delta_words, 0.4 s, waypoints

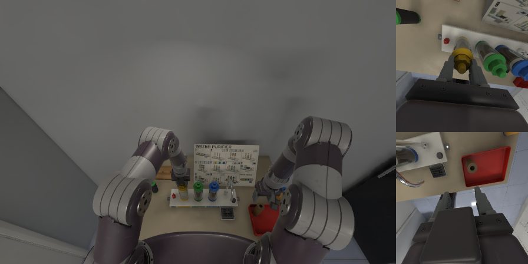R 306 746 304, 0 100 -1, 100 0 -1, 59. L -88 812 411, 0 100 -1, 100 0 1, 36. Base. Camera 1018, 0 70 71, 100 0 0

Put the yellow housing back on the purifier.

R right 1 ccw 1 L near 1 tipaway 0 open 12 B501501500
